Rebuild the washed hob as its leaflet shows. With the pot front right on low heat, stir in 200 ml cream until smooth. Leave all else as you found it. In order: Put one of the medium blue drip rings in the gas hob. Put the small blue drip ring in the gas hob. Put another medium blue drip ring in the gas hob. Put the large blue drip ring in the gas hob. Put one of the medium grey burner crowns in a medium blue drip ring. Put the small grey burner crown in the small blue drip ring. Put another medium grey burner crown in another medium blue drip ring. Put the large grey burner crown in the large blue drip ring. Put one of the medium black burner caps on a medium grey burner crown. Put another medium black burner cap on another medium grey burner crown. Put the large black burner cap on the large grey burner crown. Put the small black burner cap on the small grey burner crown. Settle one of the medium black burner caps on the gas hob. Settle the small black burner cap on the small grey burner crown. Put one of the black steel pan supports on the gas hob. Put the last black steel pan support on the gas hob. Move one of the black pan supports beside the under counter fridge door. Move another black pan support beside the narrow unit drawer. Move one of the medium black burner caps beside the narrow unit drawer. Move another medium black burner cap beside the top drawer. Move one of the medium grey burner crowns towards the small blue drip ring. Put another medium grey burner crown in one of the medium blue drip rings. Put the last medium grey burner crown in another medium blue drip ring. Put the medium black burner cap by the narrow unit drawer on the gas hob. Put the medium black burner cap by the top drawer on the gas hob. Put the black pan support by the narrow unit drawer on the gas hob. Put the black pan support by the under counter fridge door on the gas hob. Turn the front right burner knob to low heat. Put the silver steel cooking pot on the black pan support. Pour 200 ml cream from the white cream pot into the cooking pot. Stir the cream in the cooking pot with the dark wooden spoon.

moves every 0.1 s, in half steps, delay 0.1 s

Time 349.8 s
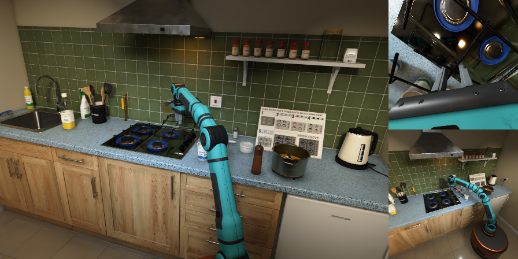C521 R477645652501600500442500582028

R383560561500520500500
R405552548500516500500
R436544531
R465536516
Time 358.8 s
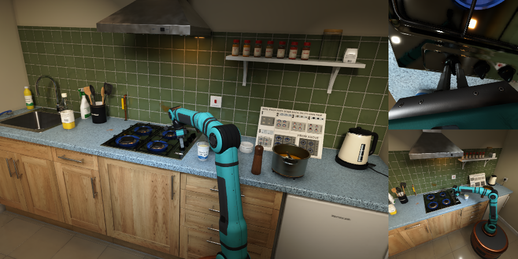C521 R489675623518598503484500599014

R501498496500454502500
R501498496500454502500
R501498496498454500500
R501498494498454500500
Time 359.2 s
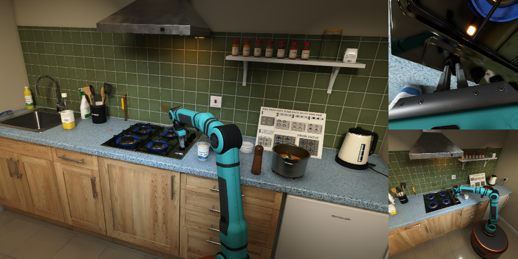C521 R488675623516598508459499591014

R501498494498452500500
R501498494500452500500
R501498494500454500500
R501498494500454500500
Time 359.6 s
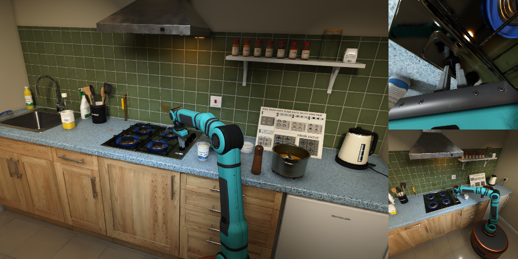C521 R488675624514598512436500577014

R501498494498454500500
R501498494498454500500
R501498494498454500500
R501498494498454500500
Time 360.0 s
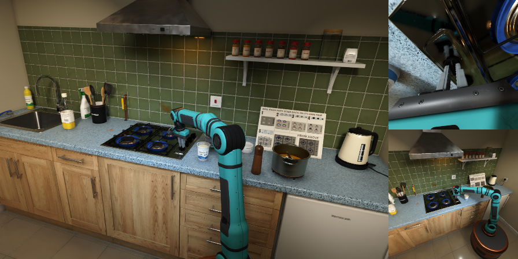C521 R488675624510598515419500558014

R502498492498454500500
R502498492498456500500
R502498492498468500500
hold
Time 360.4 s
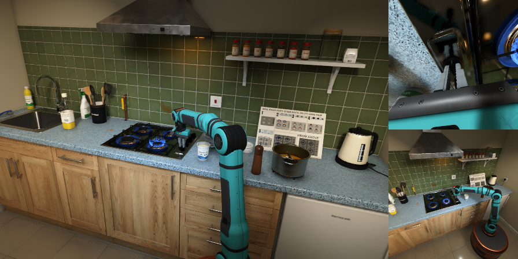C521 R488675624506598517407500536014

hold
R502498492498498500500
hold
hold
hold
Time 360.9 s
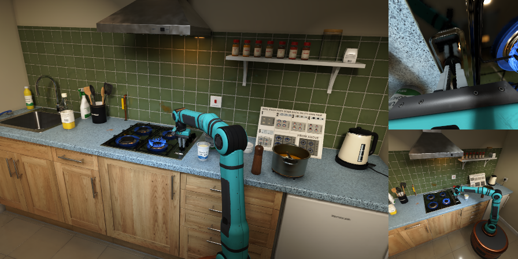C521 R488675624505598517405500531014

R502498492498486500500
R502498492498472500500
R502498492498460500500
R502498492498456500500
R502498492498454500500
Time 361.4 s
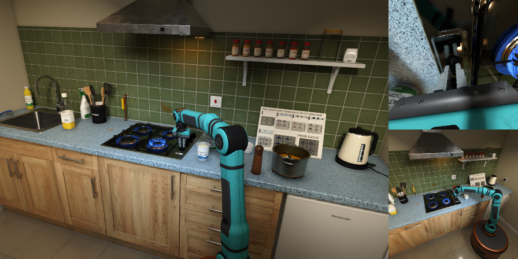C521 R488675624503598518402500519014

R502498492498454500500
R504498493498454500500
R504498493498454500500
R504498493499454498500
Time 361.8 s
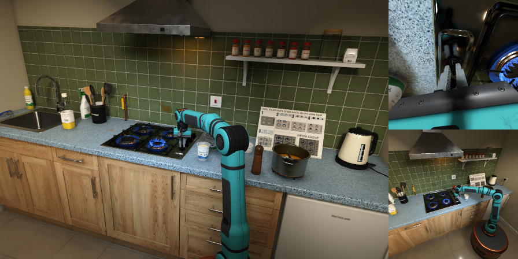C521 R488675624498598518400500494013

R504500493499454498500
R504500493499454498500
R504500493496452499500
R504500493496452499500
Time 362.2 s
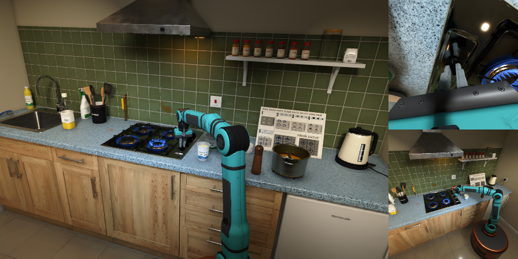C521 R488675624494598518405500468013

R504500493497454497500
R504500493499454498500
R504500493499454498500
R504500493498454500500
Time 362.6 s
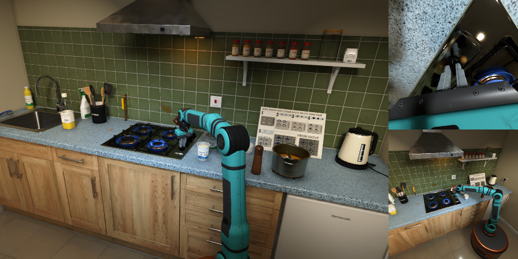C521 R488675624490598516417500445013

R506500493497454497500
R506500493497454497500
R506500493497456497500
R506500493499468498500
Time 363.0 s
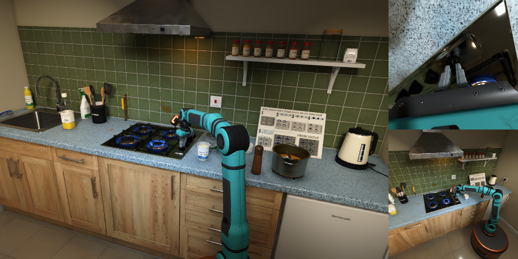C521 R488675624486598513434500425013

R506500493499482498519
hold
R503498495498498500500
hold
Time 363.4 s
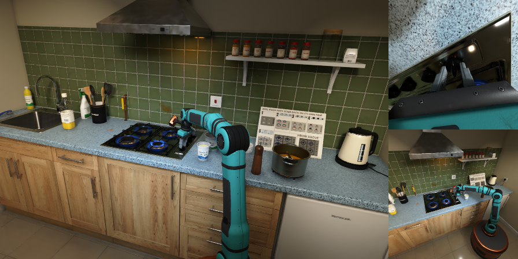C521 R489675623485598510445501417032

hold
hold
R503482497
R508466494
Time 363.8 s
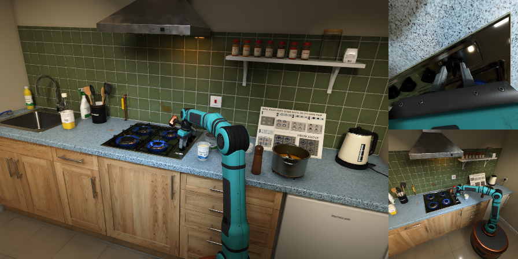C521 R489675623485598510445500416032

R518448492500508498500
R530438489500520498500
R546434489499538496500
R564434485500556494500
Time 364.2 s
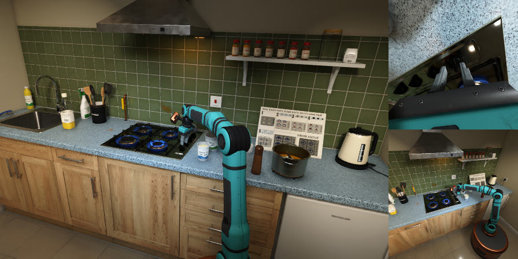C521 R492668622487599510440500420032

R578434485500570494500
R587434483500576492490
R591434482498580491500
R592436480498580491500
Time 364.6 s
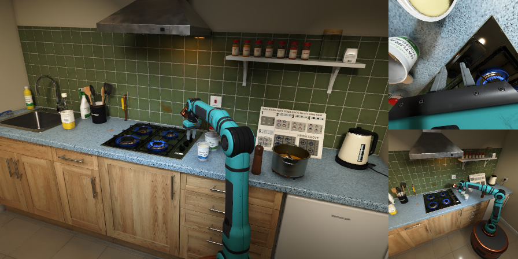C521 R504658620494599513415502447023

R594442478498582491500
R596448479498580491500
R599454477498580491500
R601462476496580493500
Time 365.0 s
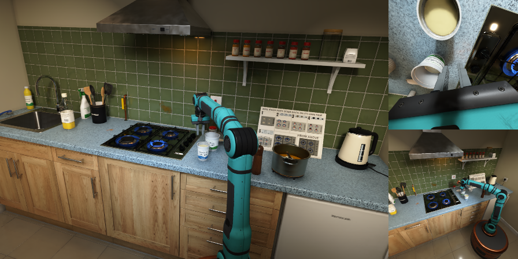C521 R519649617504599512401505490022

R601470474493580494500
R604476473490582498500
R604484473490580499500
R606488473490580499500
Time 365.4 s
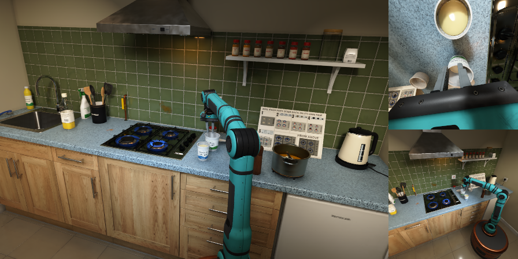C521 R535644614510599505406507534022

R608494472492580500500
R608496472490580499500
R608498472490582499500
R606498473490580499500
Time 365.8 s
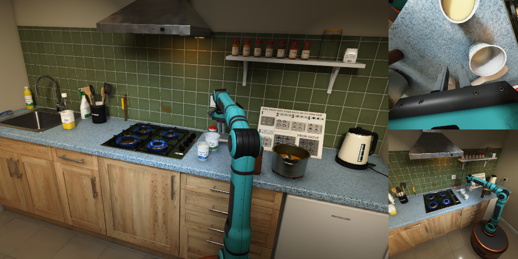C521 R552644609509600496430509571022

R606498473490580499500
R606498473490580499500
R606498473490580499500
R606498473490580499500
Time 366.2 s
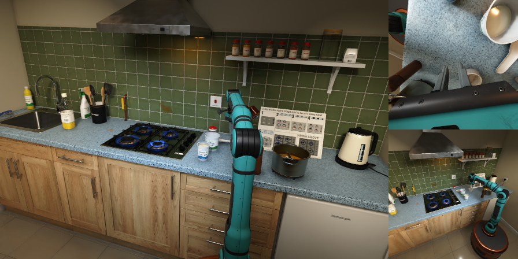C521 R569643606504599487468513594022

R606498473490580499500
R603498475490580499500
R595498476492572500500
R583498480492564500500
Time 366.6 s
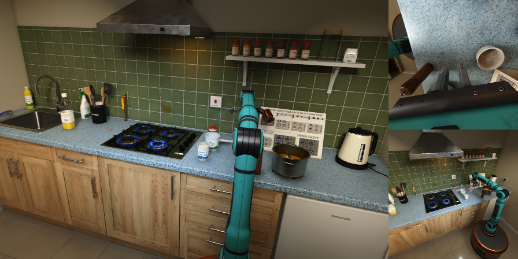C521 R586643602497598482512518598022

R564496483494548500500
R547496487496534499500
R527498492498520500500
R512498495
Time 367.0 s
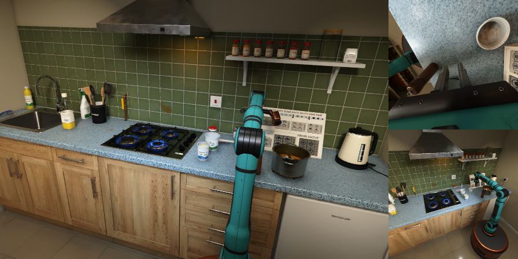C521 R596643600491598480538521590022

hold
hold
hold
B499503500
B496513500
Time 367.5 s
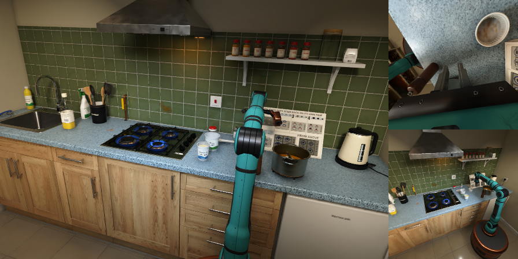C521 R597643599491598480540522589022

B491527500
B486541500
B483551499
B481557499
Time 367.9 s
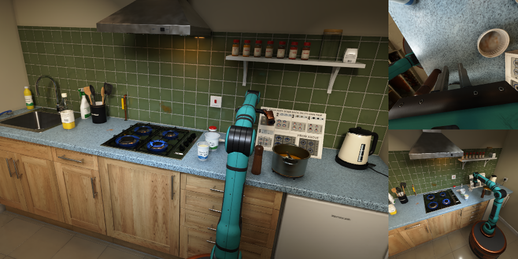C521 R585643603491598481540522589022

B480558499
B480556500
B483551500
B486542500
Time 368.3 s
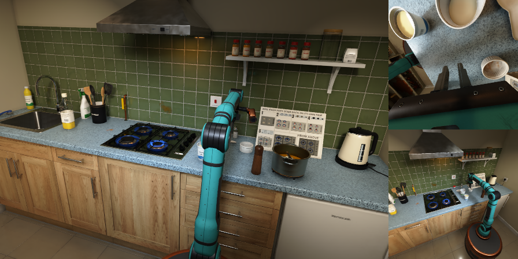C521 R561643611491598480540522589022

B491529500
R503498495500500500500 B495514500
hold
hold
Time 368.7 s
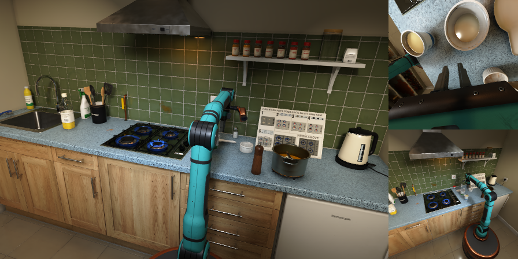C521 R551643615491598480541522589022

hold
hold
R512498495
R531498491
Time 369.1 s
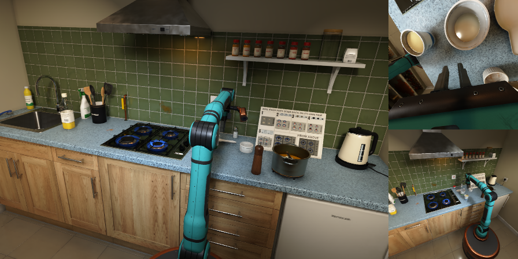C521 R551643615491598480540522589022

R560498484
R587498481
R618496474
R642498470
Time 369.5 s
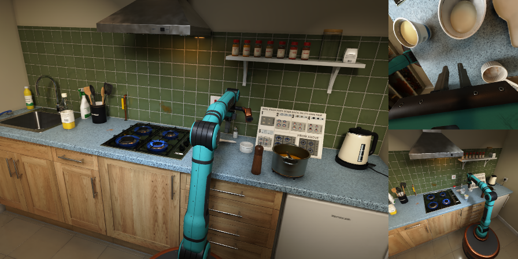C521 R561644613491598480540522589022

R657498465
R665498465
R668498464
R670498464
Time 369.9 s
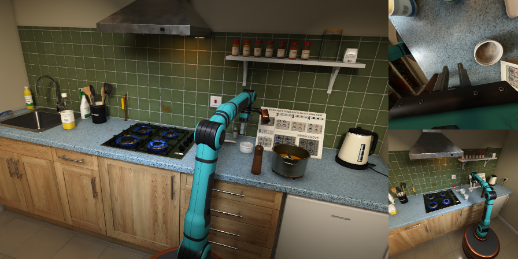C521 R586644608490598480540522589022

R670496464
R670496464
R670498464
R670498464
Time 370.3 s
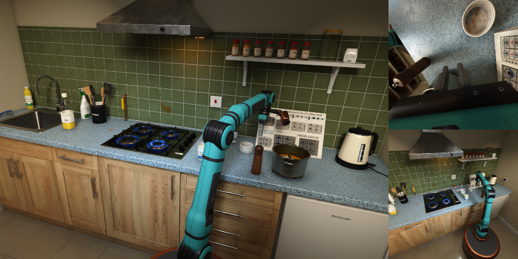C521 R613643603490598480540522589022

R668498464
R663498467
R648498469
R626498474
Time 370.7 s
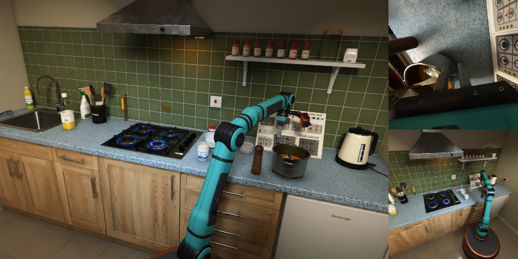C521 R640643598490598480540522589022

R596498479
R566498486
R537498493
hold
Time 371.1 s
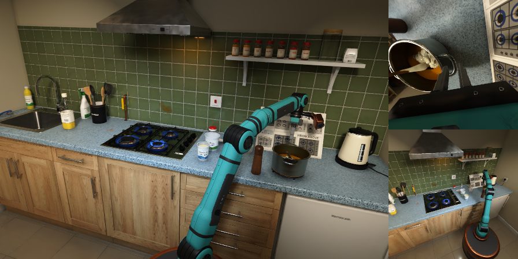C521 R655644594491598480540522589022

hold
hold
R498498500
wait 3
R494498500
hold
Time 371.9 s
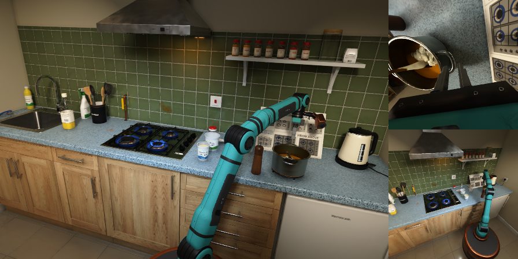C521 R657644594491598480541522589022

hold
hold
hold
R498508500500498500500
R497522497500494500500
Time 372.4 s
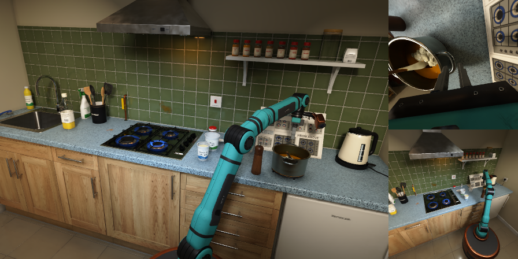C521 R657644594491598480540522589022

R497540495500492500500
R496554491500492500500
R495560488
R493562486
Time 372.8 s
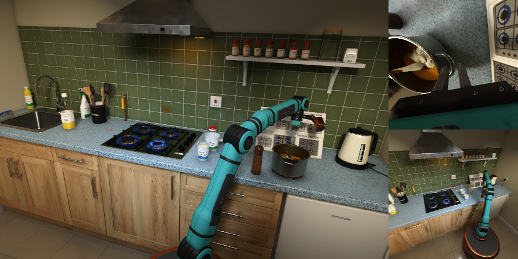C521 R657649594492598480537522590022

R491562485
R491562485
R491560485
R491556485498500500500
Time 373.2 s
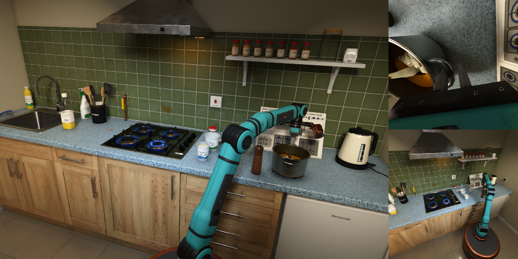C521 R656660592492598480536522591022

R492546483496500501500
R492534483493500502500
R495518488
hold
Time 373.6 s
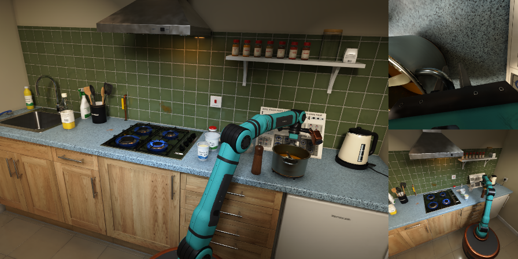C521 R655668589491597478536524590022

hold
R496498499500500500478
hold
hold
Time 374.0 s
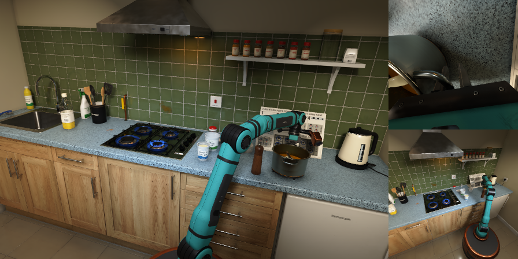C521 R655670588490597477536525590018

hold
hold
hold
R498498500498498501500
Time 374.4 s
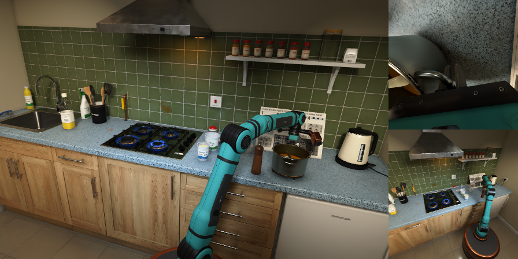C521 R654669588490597477537525590011

R497498497495498503500
R497496495491498504500
R496496493486498505500
R494494490484498506500
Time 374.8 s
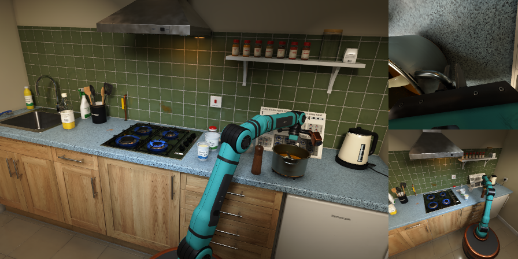C521 R654669588490596475537527589011

R494494490482498506500
R494492490484498506500
R496490493486498507500
R496486493488498505500
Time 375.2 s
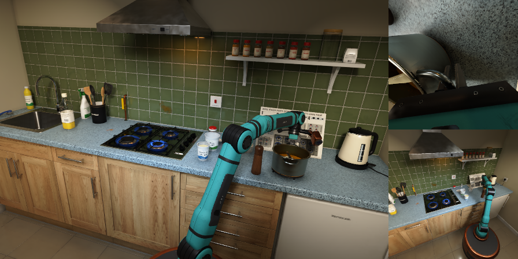C521 R654669587487594468536535587011

R497484495491498504500
hold
hold
R497486497
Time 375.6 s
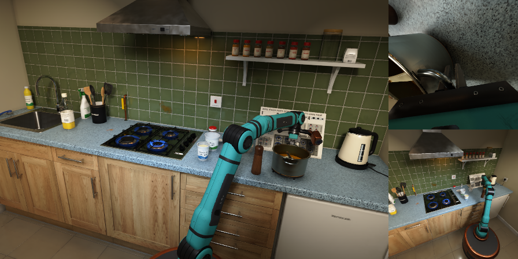C521 R654669586486592464536538585010

hold
hold
hold
R494480500493494504500
R489468503493490504500
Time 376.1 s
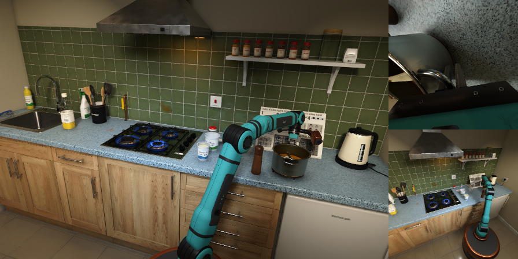C521 R653668586486593465535538586010

R479450511493484504500
R466434518491480504500
R446426534486472505500
R429416554483466504500
